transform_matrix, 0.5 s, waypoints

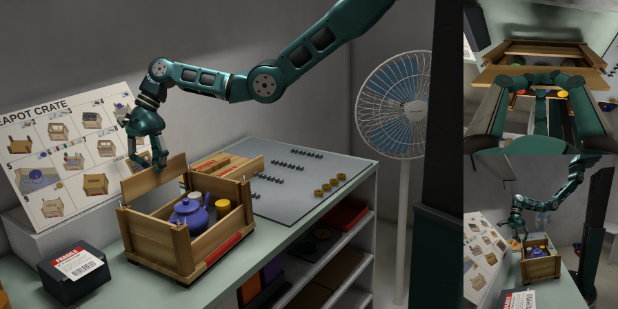R 463 435 207, -11 4 -99, -13 -99 -2, 4, tips 0 -8 149, 7 4 149, -14 8 152. Base. Camera -505 752 619, 81 -46 -37, -53 -84 -11
matrix: 0.985 -0.133 -0.112 0.463 -0.130 -0.991 0.036 0.435 -0.115 -0.021 -0.993 0.207; gripper: 0.004; thumb: 0.000 -0.008 0.149; index: 0.007 0.004 0.149; middle: -0.014 0.008 0.152
base: 0.000 0.000 0.000

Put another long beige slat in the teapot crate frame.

matrix: 0.986 -0.133 -0.103 0.463 -0.133 -0.991 0.006 0.433 -0.103 0.007 -0.995 0.201; gripper: 0.000; thumb: 0.000 -0.004 0.147; index: 0.000 0.000 0.145; middle: 0.001 0.000 0.144
